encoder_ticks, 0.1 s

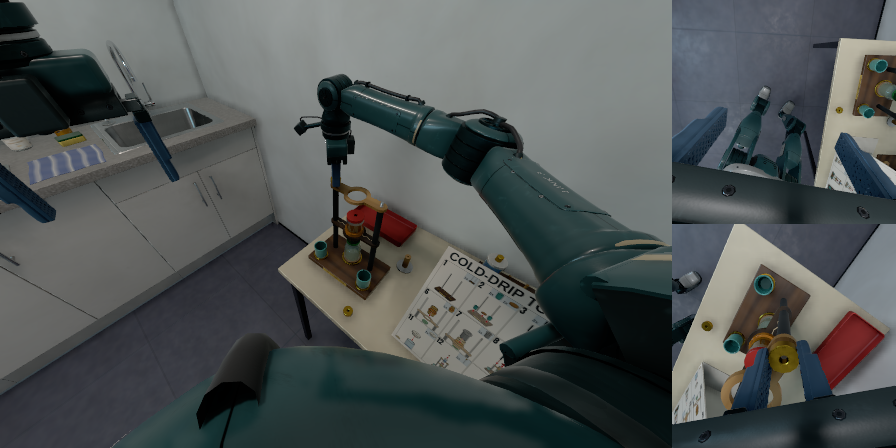R joints 87 24 -80 57 83 -96 -42, 604 -190 320, 0 0 -100, 97 -26 0, 27. L joints 122 40 -90 104 -61 103 -93, 389 152 514, 0 0 -100, 33 -94 0, 110. Torso joints 475. Base. Head -18 45. Camera 107 -26 666, 67 -22 -71, -32 -95 0
3040,2318,1137,2699,2991,957,1567,27,3434,2506,1027,3235,1356,3224,992,110,475,0,0,2048,1839,2559

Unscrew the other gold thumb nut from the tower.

3038,2318,1141,2699,2988,955,1249,0,3434,2506,1027,3235,1356,3224,992,110,475,0,0,2048,1838,2558
